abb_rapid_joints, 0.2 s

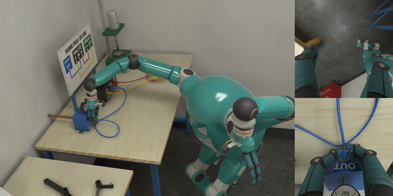R joints -48 137 72 69 109 -81 -32, 580 -424 885, 6 -5 -100, 68 73 0, 7, tips 0 -12 144, 12 11 146, -12 14 146. L joints 47 142 -9 69 -46 115 -99, 345 516 1185, 0 0 -100, 0 -100 0, 126, tips 0 75 145, 12 -74 147, -12 -74 147. Torso joints 349. Base. Camera 900 1056 1989, -34 -75 -56, -88 47 -10
T_ROB_R: MoveAbsJ [-47.6,137.0,71.7,69.0,109.4,-80.6,-32.1], vmax, fine, tool0;
T_ROB_R: g_MoveTo 6.7;
T_ROB_R: Set_thumb [0.0,-11.6,144.4];
T_ROB_R: Set_index [11.5,10.8,146.0];
T_ROB_R: Set_middle [-11.5,13.5,146.4];
T_ROB_L: MoveAbsJ [47.0,141.6,-8.5,69.3,-46.2,115.2,-98.7], vmax, fine, tool0;
T_ROB_L: g_MoveTo 126.1;
T_ROB_L: Set_thumb [0.0,75.1,145.4];
T_ROB_L: Set_index [11.5,-74.1,146.5];
T_ROB_L: Set_middle [-11.5,-74.1,146.5];
Set_torso [349.3];
Set_base [0.0,0.0,0.0];

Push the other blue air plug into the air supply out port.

T_ROB_R: MoveAbsJ [-48.3,137.9,71.6,65.7,109.6,-80.2,-34.3], vmax, fine, tool0;
T_ROB_R: g_MoveTo 0.0;
T_ROB_R: Set_thumb [0.0,13.1,130.5];
T_ROB_R: Set_index [11.5,-8.5,136.5];
T_ROB_R: Set_middle [-11.5,-7.5,136.9];
T_ROB_L: MoveAbsJ [46.5,141.7,-8.2,69.2,-46.1,115.1,-98.6], vmax, fine, tool0;
Set_base [0.1,0.0,0.0];
